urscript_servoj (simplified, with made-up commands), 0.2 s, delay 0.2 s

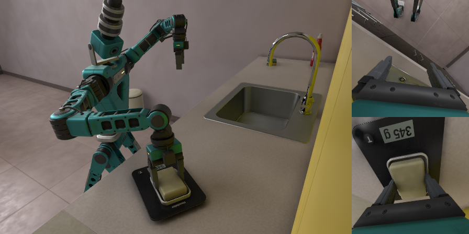R joints 107 79 -101 82 -95 93 -120, 432 -553 993, 7 -12 -99, 85 53 0, 73. L joints 128 31 -96 96 124 -100 66, 395 110 1168, 0 0 -100, 0 100 0, 94. Torso joints 178. Camera 559 -1098 1508, -15 87 -47, 99 14 -5
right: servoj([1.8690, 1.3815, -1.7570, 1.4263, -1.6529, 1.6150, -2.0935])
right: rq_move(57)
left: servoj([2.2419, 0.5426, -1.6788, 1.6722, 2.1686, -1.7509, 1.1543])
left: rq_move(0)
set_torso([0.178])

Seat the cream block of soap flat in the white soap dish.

right: servoj([1.8672, 1.3818, -1.7577, 1.4268, -1.6529, 1.6125, -2.0931])
right: rq_move(14)
